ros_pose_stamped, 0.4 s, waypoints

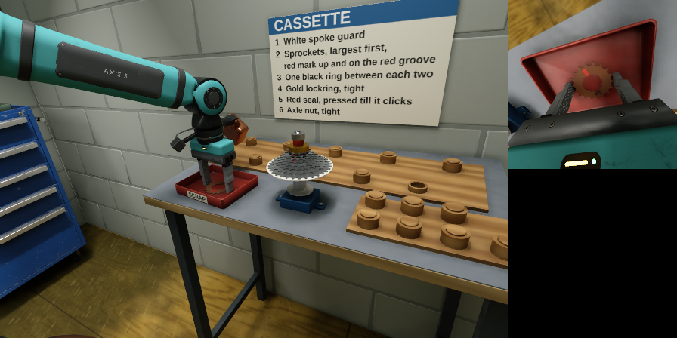R 604 165 16, 0 0 -100, -49 87 0, 73. Base. Camera 473 -503 351, 30 86 -41, 93 -37 -10
pose: {position: {x: 0.6039, y: 0.1654, z: 0.0165}, orientation: {x: 0.256, y: -0.967, z: 0.000, w: 0.001}}
gripper: {position: 0.0729}
base: {forward: 0.0000, left: 0.0000, turn_left: 0.000}

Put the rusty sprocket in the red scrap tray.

pose: {position: {x: 0.6033, y: 0.1652, z: 0.0195}, orientation: {x: 0.256, y: -0.967, z: 0.000, w: 0.001}}
gripper: {position: 0.0859}
base: {forward: -0.0002, left: 0.0000, turn_left: 0.000}
